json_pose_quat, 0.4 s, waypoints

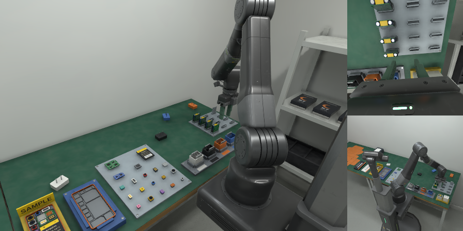R 398 -329 100, -1 0 -100, 0 -100 0, 49. Base. Camera -154 569 643, 63 -61 -48, -66 -74 6
{"arm": {"position": [0.398, -0.329, 0.100], "rotation": [0.000, -1.000, 0.000, 0.007], "gripper": 0.049}, "base": [0.000, 0.000, 0.000]}

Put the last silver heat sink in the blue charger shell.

{"arm": {"position": [0.525, -0.425, 0.089], "rotation": [-0.002, -1.000, 0.000, 0.002]}}
